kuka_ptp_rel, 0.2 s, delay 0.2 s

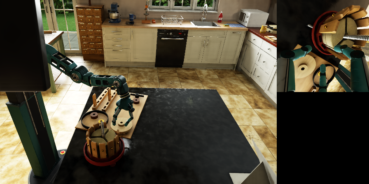R joints 7 56 42 -8 -71 156, 660 -137 169, -22 -37 -90, -94 -15 29, 73, tips 0 -45 153, 39 22 152, -39 22 152. Torso joints 842. Base. Camera 977 -1011 952, -19 83 -53, 97 24 2

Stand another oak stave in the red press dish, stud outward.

PTP_REL {A1 -0.03, A2 -2.59, A3 -0.35, A4 -0.15, A5 5.23, A6 -0.62}
GRIP(73.9)
